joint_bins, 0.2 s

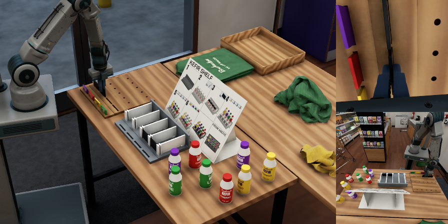R joints -11 40 22 126 -42 21 -38, 403 198 31, 0 0 -100, 96 29 0, 4. Torso joints 568. Base. Camera 174 -2008 1438, 20 79 -58, 97 -25 0

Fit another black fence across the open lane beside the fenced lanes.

150 114 146 131 140 143 110 0 128 128 128 128
